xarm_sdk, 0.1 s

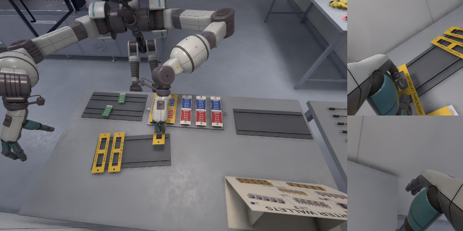R 948 -356 159, -1 0 -100, 86 -51 0, 119, tips 21 -14 152, 30 130 154, 6 130 154. L 866 162 72, 5 0 -100, -99 10 -5, 3, tips 24 -40 133, 27 -73 136, 9 -54 87. Base. Camera 1284 214 761, -57 2 -82, 8 100 -3
right.set_servo_cartesian([948.4, -356.4, 159.2, -179.8, 0.2, 59.6])
right.set_gripper_position(850)
right.move_thumb(21.3, -13.6, 151.9)
right.move_index(29.9, 129.6, 153.6)
right.move_middle(5.7, 130.3, 154.5)
left.set_servo_cartesian([866.3, 162.5, 72.3, -176.9, 0.0, -95.8])
left.set_gripper_position(25)
left.move_thumb(24.0, -39.6, 133.2)
left.move_index(26.8, -72.7, 135.6)
left.move_middle(9.0, -54.2, 87.4)
base.move(0.0, 0.0, 0.0)

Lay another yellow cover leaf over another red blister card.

right.set_servo_cartesian([948.1, -356.3, 159.6, -179.8, 0.2, 59.6])
right.move_thumb(21.2, -13.5, 151.9)
right.move_index(30.0, 129.5, 153.6)
right.move_middle(5.7, 130.2, 154.5)
left.set_servo_cartesian([827.9, 225.3, 71.4, -178.3, 0.2, -97.7])
left.set_gripper_position(11)
left.move_thumb(24.0, -40.9, 132.8)
left.move_index(26.6, -71.7, 134.9)
left.move_middle(9.0, -54.2, 87.3)
base.move(-0.1, 0.1, 0.0)
